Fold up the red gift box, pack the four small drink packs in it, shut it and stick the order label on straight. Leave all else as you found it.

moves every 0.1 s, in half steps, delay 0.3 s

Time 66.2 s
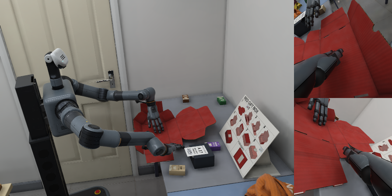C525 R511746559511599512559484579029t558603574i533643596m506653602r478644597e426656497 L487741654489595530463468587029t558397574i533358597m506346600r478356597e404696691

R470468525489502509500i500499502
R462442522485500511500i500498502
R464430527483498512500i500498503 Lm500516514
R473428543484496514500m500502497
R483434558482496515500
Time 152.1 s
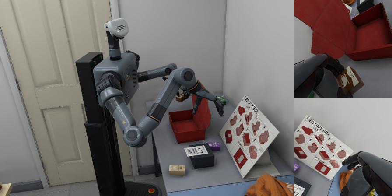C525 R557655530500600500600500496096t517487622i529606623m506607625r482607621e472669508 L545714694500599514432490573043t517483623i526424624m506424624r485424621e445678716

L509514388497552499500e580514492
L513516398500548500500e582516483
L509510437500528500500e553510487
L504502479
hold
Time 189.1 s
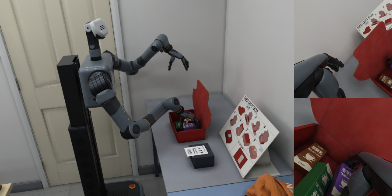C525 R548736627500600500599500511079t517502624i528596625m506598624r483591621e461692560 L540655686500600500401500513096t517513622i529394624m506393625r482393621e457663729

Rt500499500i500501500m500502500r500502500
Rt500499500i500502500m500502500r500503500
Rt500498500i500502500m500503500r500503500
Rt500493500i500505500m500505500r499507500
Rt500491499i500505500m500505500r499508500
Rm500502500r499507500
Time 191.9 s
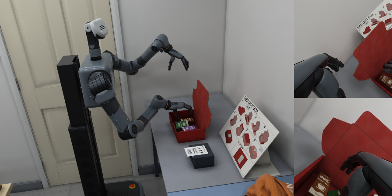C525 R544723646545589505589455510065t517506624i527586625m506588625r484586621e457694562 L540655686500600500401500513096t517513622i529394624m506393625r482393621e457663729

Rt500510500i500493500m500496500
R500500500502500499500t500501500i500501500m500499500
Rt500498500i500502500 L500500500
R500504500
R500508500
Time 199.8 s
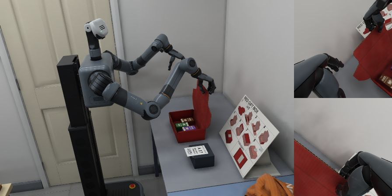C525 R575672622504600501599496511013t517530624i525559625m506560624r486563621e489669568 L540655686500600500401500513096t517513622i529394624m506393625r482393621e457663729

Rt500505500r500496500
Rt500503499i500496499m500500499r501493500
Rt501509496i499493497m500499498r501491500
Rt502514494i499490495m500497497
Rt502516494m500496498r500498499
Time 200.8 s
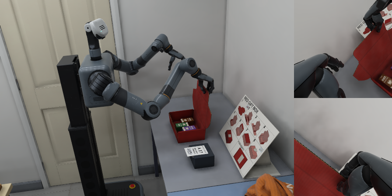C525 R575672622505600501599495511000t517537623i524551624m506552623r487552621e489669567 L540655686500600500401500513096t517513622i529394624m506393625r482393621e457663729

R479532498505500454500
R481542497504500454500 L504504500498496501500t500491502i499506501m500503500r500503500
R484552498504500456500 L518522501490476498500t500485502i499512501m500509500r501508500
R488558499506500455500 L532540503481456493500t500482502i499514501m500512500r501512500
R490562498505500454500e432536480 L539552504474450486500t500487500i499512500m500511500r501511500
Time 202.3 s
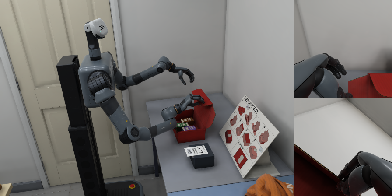C525 R567688621596526511525403503001t517538623i524555626m506555625r487554622e461689546 L559683688535577447410511457046t517484624i526422625m506420625r485421621e438686716

R452460471501500502500t500497500i500503500m500503500r500504500 L521524512466536513500t500501500m500501500
R450454463502502510500t500489500i501513499m500509500r499510499 L511510506479524507500
R464456459507506521500t500483501i502518499m500512499r498519499
R486462460513508534500t500480501i502518499m500514500r498520499
R509470463517508543500t500487501m500513500r499513499
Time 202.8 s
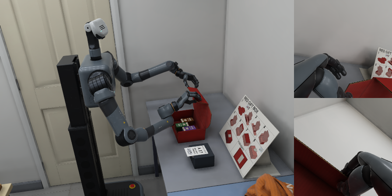C525 R561680618596527511526404503003t517537623i524556626m506556625r487555622e455690541 L564693691508552415402489484043t517483623i526424625m506422625r485423621e448680719

R523480463521506547500t500495500m500510500e499512531
R529490463526504548500t500499500r500501500e521502517
R530496460528500547500e530494504
R529500456530496548500e536486492
R529506456535492548500e536480482
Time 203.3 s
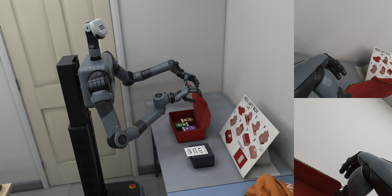C525 R559673607582556512557418489043t517516624i526577625m506575625r485577621e446694543 L564692691504550413401488489043t517483624i526423625m506423624r485423621e449679719

R529514456537490547500e534476474
R529522458537486543500
R530526460538480540500
R528532459539478537500
R527534462539476533500
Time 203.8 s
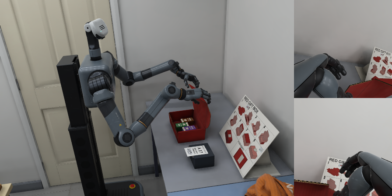C525 R566675597549579537587457475045t517516624i526577625m506577624r485577621e455690540 L564692691504550413401488488043t517483624i526423625m506423624r485423621e449679719

R527540463537474529500
R527542463538472527500
R528550465538468527500
R527552468537468523500
R518530481525480513500
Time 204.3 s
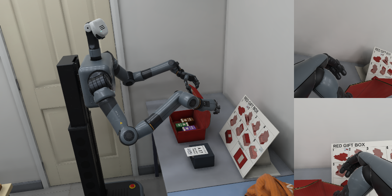C525 R572684588511570570599496488045t517516624i526577625m506577624r485577621e461682532 L564692691504550413401488488043t517483624i526423625m506423624r485423621e449679719

R505510496
hold
hold
R499502498
hold
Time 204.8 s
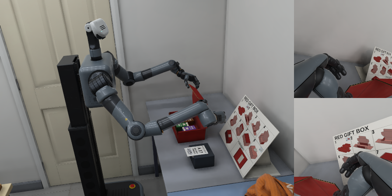C525 R577692583484549586599512512045t517516624i526577625m506577624r485577621e471676533 L565693690504550413401488488043t517483624i526423625m506423624r485423621e449679719

R499508512499500498500 L501506488
R493516534500500496500 L501518469500500496500
R489524549501500493500 L499526454499500494500
R488526551501500493500 L498528448499502492500
R492518541499500494500t500506500i500495500m500495500r500495500 L500520461t500495500i499505500m500505500r500505500
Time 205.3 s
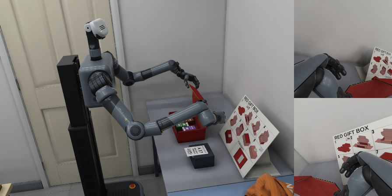C525 R577693583484550585599512511045t517516624i526577625m506577624r485577621e470677533 L565693690504550413401488488043t517483624i526423625m506423624r485423621e449679718

R496510520 L501512482501500497500
Rt500506500i500495500m500495500r500495500 L500502496i499505500m500505500r500505500
Rt500505500i500495500m500495500r500495500 Lt500496500i499506500m500505500r500506500
Rt500505500i500495500m500495500r500495500 Lt500496500i499506500m500505500r500505500
Rt500504500i500495500m500495500r500495500 Lt500496500i499506500m500505500r500506500
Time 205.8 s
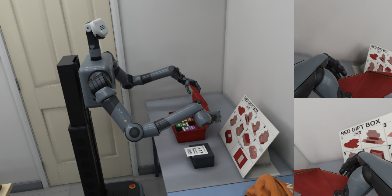C525 R574698594487550585599507511037t517520624i526574625m506574624r485574621e468681537 L565699680506550413401493489037t517480624i526427625m506426624r485426621e448683714

Rt500505500i500495500m500495500r500495500 Lt500496500i499506500m500505500r500506500
Rt500504500i500495500m500495500r500495500 Lt500496500i499506500m500505500r500506500
Rt500505500i500495500m500495500r500495500 Lt500496500i499506500m500505500r501506500
Rt500505500i500495500m500495500r500495500 Lt500496500i499506500m500505500r501506500
Rt500505500i500495500m500495500r500495500 Lt500495500i499506500m500505500r501506500
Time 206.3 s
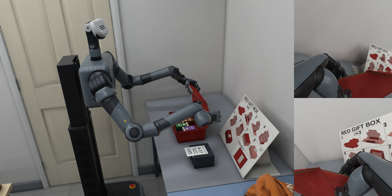C525 R574698594487550585599507511024t517527624i525566625m506567624r486567621e467681537 L565699679506550414401493489024t517475624i525435625m506434624r486434621e448683714

Rt500505500i500495500m500495500r500495500 Lt500495500i499507500m500505500r501506500
Rt500505500i500495500m500495500r500495500 Lt500495500i499506499m500505500r501506500
Rt500505500i499495500m500495500r500495500 Lt500495500m500505500r500505500
Rt500506500i499494500m500495500r500495500 Lt500495500i500502499m500505500
Rt500506500m500495500r500495500 Lt500495500m500505500
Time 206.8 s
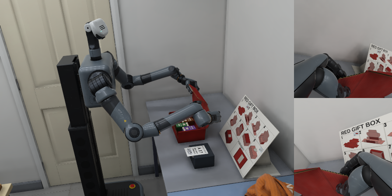C525 R574698594487550585599507511009t517534624i525559625m506559625r486559621e467681537 L565699680506550414401493489009t517468624i524444625m506441625r487443621e448683714

R493500499499508503500t500504498i500498499m500499499r500495500 L491500500502492504500t500496499i500503499m500500499r500504499
R478500501494520507500t501511495i500495497m500499498r500498499 L479500496504480509500t501491497i499506498m500501499r500503499
R467500504491530509500t502517493i499493496m500497497r500496498 L469500490507470510500t501486494i499510496m500502497r500504498
R463498506492532510500 L464500488508468512500t502485494m500503498r500504498
R464498508494532511500 L467500484506466513500t502484494m500504498r500505498
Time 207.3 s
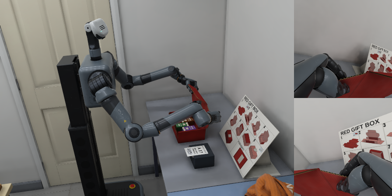C525 R574698594487551585599507510000t517537625i524554625m506554625r487554622e466682536 L565698680507550414401493488001t517464624i524447625m506447625r487448622e447684714

R466500513494536511500 L469502481503464512500m500504499
R467500519497538512500 L471502476501464513500t502485495
R465502525498536514500 L470504472500462515500i499509497
R469506527499536513500 L473508470498462514500
R473508528504540514500 L477512469492460512500
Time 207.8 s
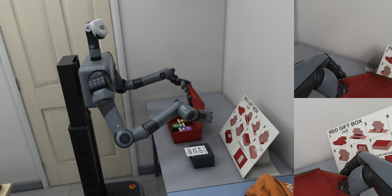C525 R566698594510558581596516477000t516539623i524553624m506554624r487554622e453689536 L557698678527557423411484457000t516463623i524449624m506447624r487447622e434690710

R475510531508542514500 L479514468491460513500
R474512534509540516500e478518554 L480514465489460514500e489514446
R476514535512538517500e492508526 L484516464487460515500e495506474
R482516537514538516500e501504517 L487518462484462514500e507502490
R484518538516536517500e508504523 L491520460482464513500e514500496
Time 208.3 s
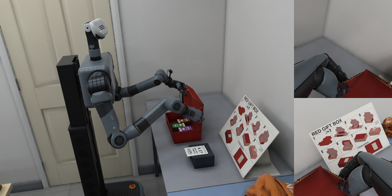C525 R558698597534559573578526443000t516539623i524555624m506556624r487554622e443697550 L550698673549558435436473428000t517463623i524448625m506447624r487448622e427698694

R485518540519534518500i499491497r501493497e515500519 L493520459480464514500e523498496
R488518536516524517500t502509498i500495499m500495499r500495498e516498510 L495520465482474513500t502490498i500505498m500504499r500504498e521498497
R492516526513508514500t501501500i500499500m500498499r500497499e509500505 L497516475t501499500i500500501m500501499r500502499e511498500
R495514518t501501500i500500499m500498499r500498499 L501514482t502499500i500499500m500501499r500502499
Rt502502499i500500499m500499498r500498499 L503512488492506506500t502498500i500499500m500501499r500501499
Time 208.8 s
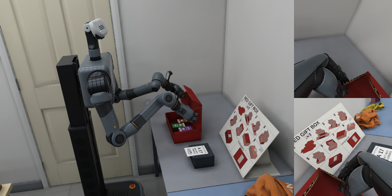C525 R554698601556557560548538421005t514537623i524555624m506560626r486560623e442698555 L546698668568556453471461412004t514466623i524448625m506443625r487443623e428698691

Rt502503499i500500499m500499499r500499499 Lt502497499i500499499m500500499r500500499
Rt501502499i500501500m500500499r500500499 Lt502498499i500499499m500499499r500499499
Rt502500499i500503500m500501499r500503498 Lt503500499i501492499m500496499r500497498
R502506505i500504500m500502499r500505499 L505506496t503499499m500497499r500496498
R499502503t503493499i501510499m500507499r499509498 L500502500t503506499i501487498m500492499r499490498
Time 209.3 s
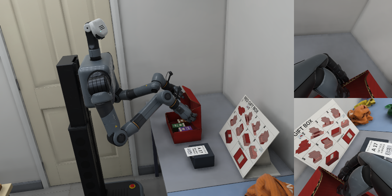C525 R552699603557557560542543420014t514531624i525559625m506563626r486562623e443698555 L545699666568556454477457413013t513472625i524443626m506440626r486441623e429698691

R495496498t502496499i501506499m500503499r500504499 L494496505t501504500i501494500m500495500
R488488488t501492500i501510499m500508499r499505499 L485488511t500509500i501493500m500490499r499488499
R479480479t500496500i500503500m500505499 L476480515m500495500r499492499
R468472468t499491501i501507501m500509500r499507500 L464470523t500510500i501493500m500492500r499489499
R469468461498494501500t500495501i500503501m500503501r500505500 L462468533501506502500t500505500i500497500m500499500r500498500
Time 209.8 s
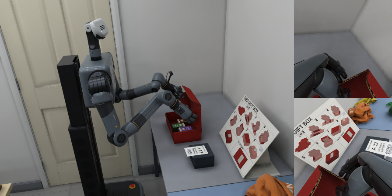C525 R552699603555557561542545421025t517527623i525568624m506569624r485570621e442698555 L545700666567556452476455414026t517474623i525432624m506433624r485431620e428698691

R487474462493476503500t500491501i501507501m500507501r499508500 L477472537507522506500t500508500i501493500m500494500r500497501
R507484468487460506500t500488500i501511500m500510500r499511500e523482444 L496480535512538508500t500511500i501490500m500490500r500494501e509482559
R519488474485452505500t500484500i501515500m500515500r499515500e534476439 L507484530515546509500t500516500i501485500m500485500r499488501
R521488478485450505500t500482500i502517500m500517500r499516500e537472446 L512486526515548509500t500518500i502483500m500483500r499484500
R518486481486452502500t500486500i501513500r499512500e538470454 L514484522515548504500i501487500m500486500r499486500
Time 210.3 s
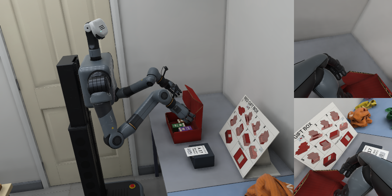C525 R546692595549559564548543424042t517518624i526576625m506578625r485577621e439697549 L537692673563558448470457415043t517484623i526425625m506424624r485421620e423697696

R519486485485452500500r499507500 L516484517516550502500i501491500
R522488490486450498500 L521486512516550502500
R526488495485450496500 L526488510515550500500
R529490500486450493500r500501500 L527490507516550497500t500499500
R529488502487450491500 L528488503515550495500
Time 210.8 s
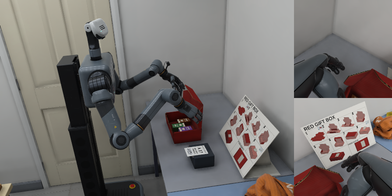C525 R550689590516570570577536447085t517496624i528597625m506598625r483597621e450690536 L539689679532570436437465431086t517505623i528403625m506403624r483402621e430690712

R528488505487450491500 L529488500513550494500
R528490509489450490500 L531488497511550491500
R529490511490450487500 L533490496510552489500
R530490513492450486500 L534492493510552489500
R531490515493450485500 L536490492510552489500
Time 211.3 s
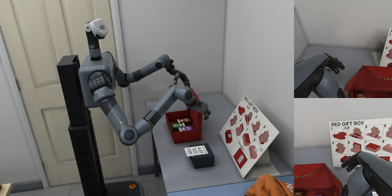C525 R557686590488578561596525486086t517495624i528598625m506598625r483598621e463680530 L546686680503579438410475464086t517505623i528402625m506402624r483401621e441681721

R532492516495448485500 L535490491509552487500
R532492516495448485500 L534490489506552484500
R530490517497448484500 L534492487504552485500
R531490519501448482500 L535492486503552483500
R531490519503448483500 L535492484502554484500
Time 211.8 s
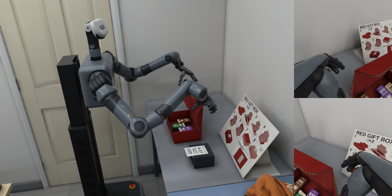C525 R564684593473584547595515528086t517495624i528598625m506598625r483598621e476671532 L554684679485584448401486506086t517505623i528402625m506402624r483401621e456672722

R531490519503448483500 L535492484500554485500
R531490519504448485500 L535492484497552484500
R531492519507448486500 L532494483495552485500
R527492516507454486500 L528494485495546485500
R515494509505474491500 L516496493496526491500
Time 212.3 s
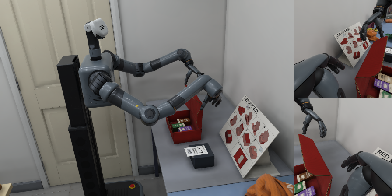C525 R572682599466589530567500574086t517495624i528598625m506598625r483598621e490659542 L564682675474589463418500558086t517505623i528402625m506402624r483401621e472662716

R503498501 L504498498499508498500
hold
hold
hold
hold
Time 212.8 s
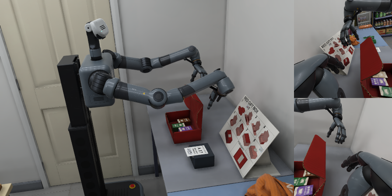C525 R578680602465591524540491591086t517495624i528598625m506598625r483598621e500646555 L570681673471590468441509580086t517505623i528402625m506402624r483401621e484651706

L502502504
L501500502
hold
hold
hold
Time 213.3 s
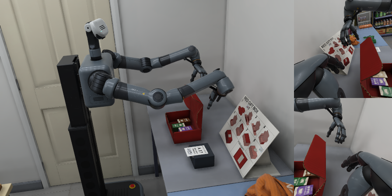C525 R578680602466591524540491591086t517495624i528598625m506598625r483598621e500646555 L570681672471591469441509580086t517505623i528402625m506402624r483401621e484651707

R481520506499498498500 L483522492501502497500
R463540510 L465542485500502496500
R454548510501498497500 L456548480500502496500
R455542512503500497500t500501500i500498500m500497500r500498500 L458542480500498496500t500497500i500503500m500503500r500503500
R456528515505516502500i500499500m500499500r500497500 L461530476496484502500t500496501i500502501m500502501
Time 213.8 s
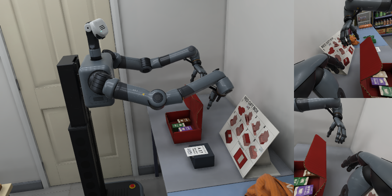C525 R576682602466591524539491591086t517495624i528598625m506598625r483598621e499649554 L569682672472591469441509581086t517505623i528402625m506402624r483401621e483653707

R460510518507532506500t500507501i500497501m500498500r500495500 L464514474492468506500t500491501i500504501m500503500r501506500
R461504520510538507500t500503500i500497500m500496500 L464504474489460505500t500496500i500504500m500504500
R463504519511538506500t501506500i499494500m500495500r500495500 L465504476487460501500i500505499m500505500r501506500
R465508516514536502500t501507499i499493499m500495500r500495500 L469508479486464498500t501497500i499506499m500505500r500505500
R470512511516530497500t501497500i500498500m500495500r500495500 L473512484486470493500t501500500i500503500m500505500r500504500
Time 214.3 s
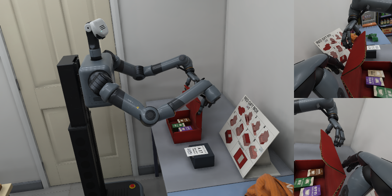C525 R565691606469590530550489586084t516496624i528596625m506597625r483596621e486666544 L558692666477590464432511573081t516501624i528404625m506404625r483405621e468669713

R463518506516518486500i500497500m500495500r500496500 L466520487488482483500t501498500i500500501m500500499r500504500
R454524501514508474500t501504501i500499500m500499500r500496500 L456528489490494474500t501493501i500502500m500501500
R450528496513498466500t502511501i500497500 L450530492493502466500i500502500m500499500
R447532495512492464500i500498500m500501500 L449530494494506463500t502493501i500503500m500501501r500501500
R451536494510488465500t501508500i500495500 L453536497496512462500t501495500i500503500m500501500r500502500
